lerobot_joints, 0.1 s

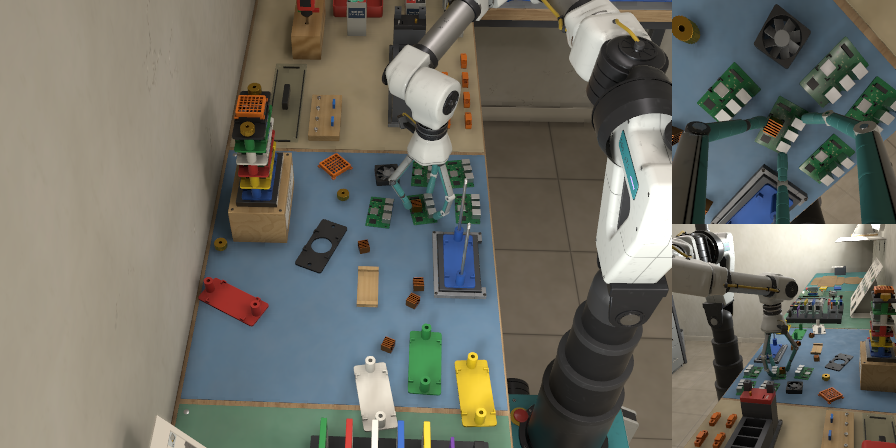R joints 96 76 -113 127 -101 75 43, 330 -282 18, 0 0 -100, -99 -17 0, 58, tips 0 -33 198, 32 16 199, -33 17 199. Torso joints 378. Base. Camera 435 868 1283, 5 -65 -76, -100 -4 -2
{"j1.pos": 95.8, "j2.pos": 76.1, "j3.pos": -113.0, "j4.pos": 127.5, "j5.pos": -101.2, "j6.pos": 74.8, "j7.pos": 43.1, "grip.pos": 33, "thumb_x.pos": 0.0, "thumb_y.pos": -32.7, "thumb_z.pos": 198.0, "index_x.pos": 32.3, "index_y.pos": 15.9, "index_z.pos": 198.6, "middle_x.pos": -32.8, "middle_y.pos": 16.5, "middle_z.pos": 198.7, "t1.pos": 378.3, "forward.pos": 0.0, "left.pos": 0.0, "turn_left.pos": 0.0}

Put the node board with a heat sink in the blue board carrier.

{"j1.pos": 96.4, "j2.pos": 76.5, "j3.pos": -112.6, "j4.pos": 127.9, "j5.pos": -100.6, "j6.pos": 75.6, "j7.pos": 42.9, "grip.pos": 24, "thumb_x.pos": 0.0, "thumb_y.pos": -30.5, "thumb_z.pos": 197.3, "index_x.pos": 21.9, "index_y.pos": 12.5, "index_z.pos": 196.6, "middle_x.pos": -21.8, "middle_y.pos": 12.7, "middle_z.pos": 196.7, "t1.pos": 378.3, "forward.pos": 0.0, "left.pos": -0.2, "turn_left.pos": 0.0}
